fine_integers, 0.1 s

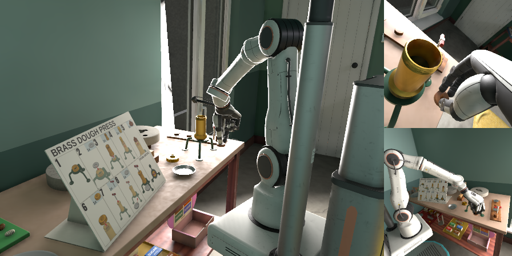R 515 -286 73, 0 -1 -100, 38 -93 1, 12, tips 20 49 176, 34 82 178, 9 82 176, -14 58 84, -30 58 76. Base. Camera -324 776 548, 66 -68 -30, -71 -70 2
51517,-28589,7305,30770,6068,10,1176,2028,4899,17577,3429,8219,17834,873,8192,17629,-1381,5788,8440,-3019,5797,7646,0,0,0

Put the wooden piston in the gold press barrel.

51552,-28587,7199,30808,6076,-28,0,2244,5642,17381,3273,7559,17631,873,8119,17628,-1388,5853,8166,-3016,5894,7350,0,-25,1
